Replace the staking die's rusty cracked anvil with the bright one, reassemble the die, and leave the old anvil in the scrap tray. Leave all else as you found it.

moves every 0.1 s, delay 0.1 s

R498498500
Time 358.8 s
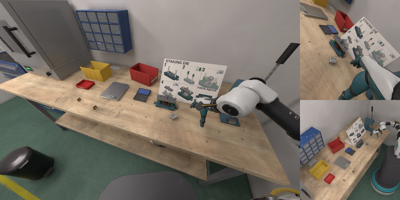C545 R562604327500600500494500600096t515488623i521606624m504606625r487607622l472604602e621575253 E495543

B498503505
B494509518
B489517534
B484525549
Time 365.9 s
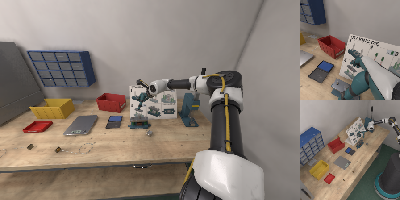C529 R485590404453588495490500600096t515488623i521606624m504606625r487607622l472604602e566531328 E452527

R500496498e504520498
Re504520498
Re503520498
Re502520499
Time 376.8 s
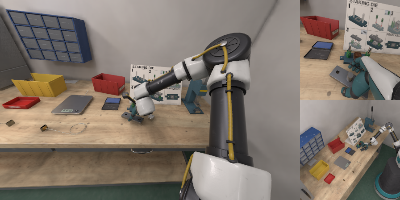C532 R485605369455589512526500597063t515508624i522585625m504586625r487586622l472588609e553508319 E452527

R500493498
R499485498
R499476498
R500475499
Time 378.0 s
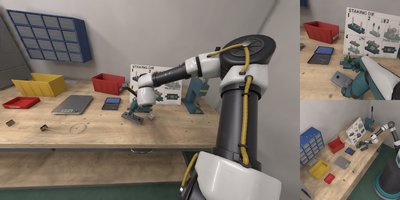C532 R485594369455589512526500597063t515508624i522585625m504586625r487586622l472588609e562508316 E452527

R500477500t500512500i499495500m500497500
R502469507500498498500t500506500i500497500m500499500
R505470515500496495500t500498500i500499500m500498500
R507479524499493491500i500501500
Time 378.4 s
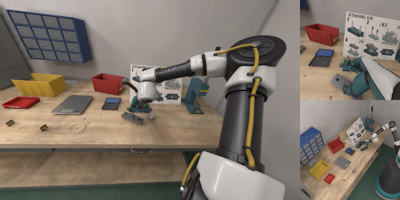C532 R486585371457589511524500597053t515515624i521582625m504584625r487583622l472586609e567509314 E452527

R507490529499490488500
R508499533499488486500
R509503535499488486500
R509505533499488486500
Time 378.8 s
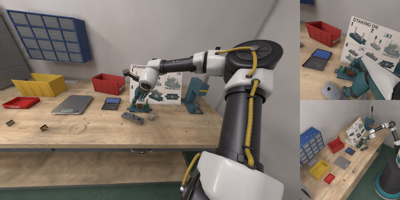C532 R490583383472596504510499599057t515511624i521582625m504583625r487583622l472586609e564511317 E452527

R509509530499489487500
R507521523500492490500
R505533515501496494500
R503535506501498498500
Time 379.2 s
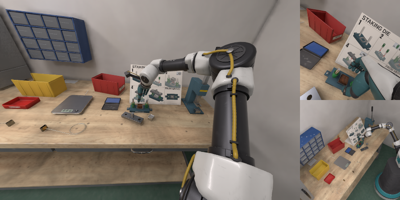C532 R494590395487599499497500600057t515511624i521582625m504583625r487583622l472586609e557514322 E452527

R501530501
R500521498
R500513498
R500506498
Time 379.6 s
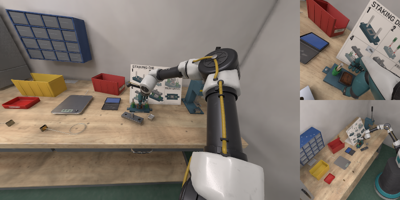C532 R494602396488599500496500600057t515511624i521582625m504583625r487583622l472586609e555517325 E452527

R500503498
hold
hold
hold
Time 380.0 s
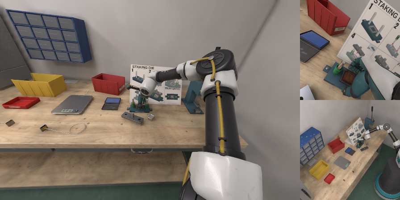C532 R494604396488599500496500600057t515511624i521582625m504583625r487583622l472586609e554517325 E452527

Rt500506500i500495500m500495500r500495500l500494500
hold
Ri500495500m500495500r500495500l500494500
Rt500504500i500495500m500495500r500495500l500494500
Rt500504500i500495500m500495500r500495500l500494500
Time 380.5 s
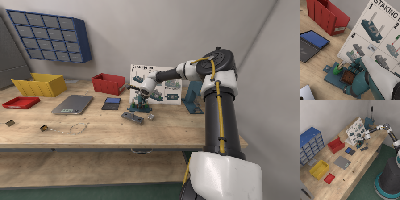C532 R494604396488599500496500600046t515516624i521577625m504578625r487578622l472579609e554517325 E452527

Ri500495500m500495500r500494500l500494500
Rt500503500i500495500m500495500r500494500l500495500
Rt500503500i500495500m500495500r500494500l500495500
Rt500504500i500498500m500495500r500494500l500495500
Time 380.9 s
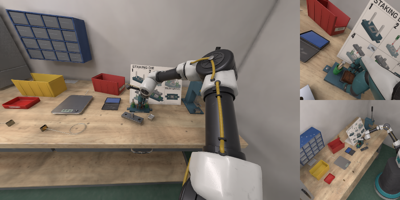C532 R494604396488599500496500600036t515520624i521571625m504571625r487570622l472571609e554517325 E452527

Ri500501500m500501500r500494500l500495500
Rt499504500i500501500m500501500r500494500l500495500
Rt499504500r500494500l500495500
Rt500504500r500494500l500495500
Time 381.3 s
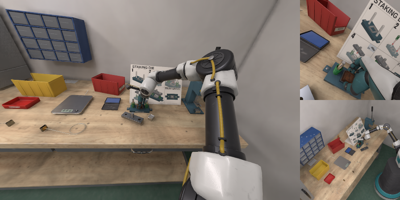C532 R494604396488599500496500600032t515525624i521571626m504571625r487563622l472565609e554517325 E452527

Rt500504500r500494500l500497500
Rt501505499i500496499m500498499r500505500l501504500
Rt501516496i500490498m500495499
Rt502525491i500485496m501492497
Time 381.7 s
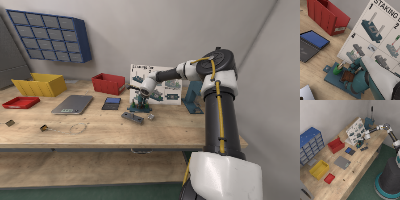C532 R494604396488599500496500600029t515527624i521570625m504571625r487561622l473565609e554517325 E452527

Rt503526491i500485496
Rt503526491i499484496m500491498r500500499l500499500
R500498499
hold
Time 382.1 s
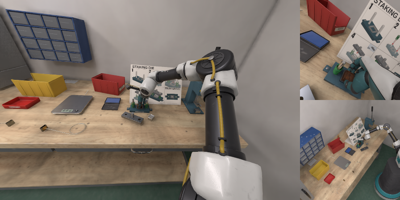C532 R494604396488599500496500600027t515529624i521570625m504571625r487564621l473566609e554517325 E452527

Rm501490497l500499500
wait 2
R501489499
R500478499
R500463498
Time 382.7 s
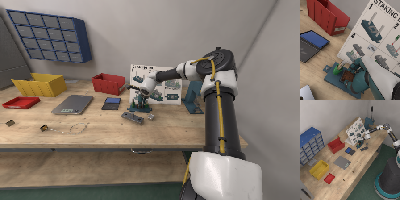C532 R494602396488599500496500600027t515529624i521570626m504570626r487564621l473565609e555516324 E452527

R500454497
R502452496501502502500
R503458495502504504500
R504472494503508508500
